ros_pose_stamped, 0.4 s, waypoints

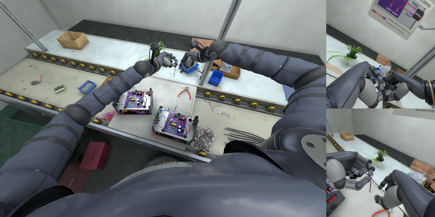R 595 -235 301, 3 45 -89, 100 -6 0, 8, tips 15 31 124, 15 64 126, 6 44 74, -10 40 66, -22 39 60. L 600 -206 351, -6 -92 -38, -100 6 0, 0, tips 17 -36 107, 19 -53 108, 7 -44 68, -10 -41 60, -21 -40 54. Base. Head -13 60. Camera 115 -15 730, 49 -11 -86, -23 -97 0
right_pose: {position: {x: 0.5955, y: -0.2353, z: 0.3009}, orientation: {x: -0.709, y: -0.666, z: -0.170, w: 0.159}}
right_gripper: {position: 0.0077}
right_thumb: {thumb_x: 0.0149, thumb_y: 0.0311, thumb_z: 0.1242}
right_index: {index_x: 0.0152, index_y: 0.0641, index_z: 0.1259}
right_middle: {middle_x: 0.0063, middle_y: 0.0435, middle_z: 0.0743}
right_ring: {ring_x: -0.0099, ring_y: 0.0403, ring_z: 0.0657}
right_little: {little_x: -0.0217, little_y: 0.0390, little_z: 0.0596}
left_pose: {position: {x: 0.6001, y: -0.2062, z: 0.3508}, orientation: {x: 0.567, y: -0.606, z: 0.382, w: 0.406}}
left_gripper: {position: 0.0000}
left_thumb: {thumb_x: 0.0173, thumb_y: -0.0358, thumb_z: 0.1069}
left_index: {index_x: 0.0189, index_y: -0.0532, index_z: 0.1078}
left_middle: {middle_x: 0.0067, middle_y: -0.0437, middle_z: 0.0678}
left_ring: {ring_x: -0.0100, ring_y: -0.0411, ring_z: 0.0597}
left_little: {little_x: -0.0212, little_y: -0.0402, little_z: 0.0541}
base: {forward: 0.0000, left: 0.0000, turn_left: 0.000}
head: {pan: -0.229, tilt: 1.041}

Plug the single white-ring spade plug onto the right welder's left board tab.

right_pose: {position: {x: 0.6012, y: -0.2054, z: 0.2820}, orientation: {x: -0.673, y: -0.696, z: -0.214, w: 0.130}}
right_thumb: {thumb_x: 0.0151, thumb_y: 0.0312, thumb_z: 0.1242}
right_index: {index_x: 0.0155, index_y: 0.0638, index_z: 0.1258}
right_middle: {middle_x: 0.0062, middle_y: 0.0435, middle_z: 0.0745}
right_ring: {ring_x: -0.0099, ring_y: 0.0407, ring_z: 0.0654}
right_little: {little_x: -0.0215, little_y: 0.0390, little_z: 0.0597}
left_pose: {position: {x: 0.6002, y: -0.2062, z: 0.3507}, orientation: {x: 0.567, y: -0.606, z: 0.382, w: 0.405}}
left_thumb: {thumb_x: 0.0176, thumb_y: -0.0389, thumb_z: 0.1054}
left_index: {index_x: 0.0191, index_y: -0.0503, index_z: 0.1060}
left_middle: {middle_x: 0.0066, middle_y: -0.0438, middle_z: 0.0680}
left_ring: {ring_x: -0.0102, ring_y: -0.0410, ring_z: 0.0597}
left_little: {little_x: -0.0207, little_y: -0.0403, little_z: 0.0541}
